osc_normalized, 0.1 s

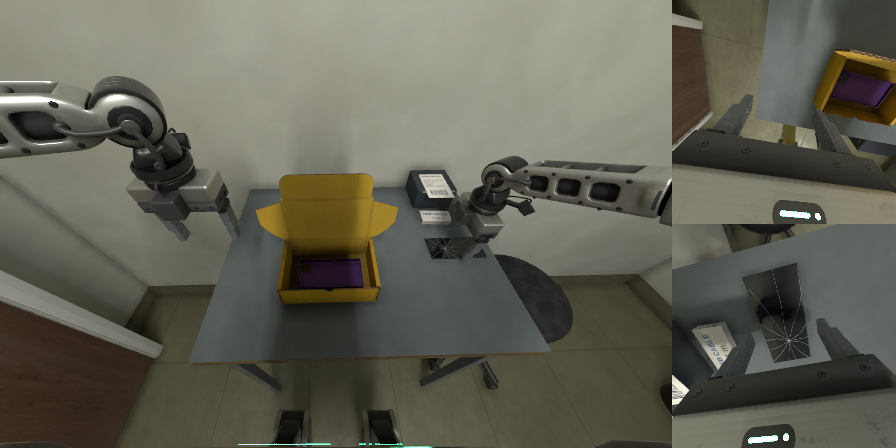R 487 -332 839, 0 1 -100, -100 -5 0, 87. L 380 230 999, -1 0 -100, 3 -100 0, 83. Base. Head 0 48. Camera 119 0 1311, 67 0 -74, 0 -100 0

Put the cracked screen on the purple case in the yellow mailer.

[0.013, -0.002, -0.051, 0.000, 0.000, 0.000, -0.58, 0.000, 0.000, 0.000, 0.000, 0.000, 0.000, -0.50, 0.000, 0.000, 0.000, 0.000, 0.000]
